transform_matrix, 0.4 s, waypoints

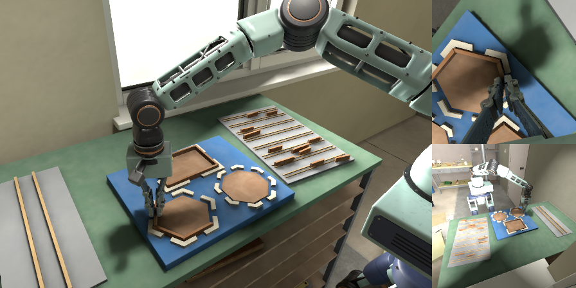R 496 380 61, 1 -1 -100, 57 82 0, 5. Base. Camera -1 645 620, 61 -57 -55, -66 -75 4
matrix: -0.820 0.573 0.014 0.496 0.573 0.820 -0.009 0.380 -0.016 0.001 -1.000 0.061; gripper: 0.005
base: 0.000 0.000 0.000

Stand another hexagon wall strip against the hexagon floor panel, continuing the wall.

matrix: -0.819 0.573 0.008 0.498 0.573 0.819 -0.001 0.382 -0.008 0.004 -1.000 0.055; gripper: 0.000
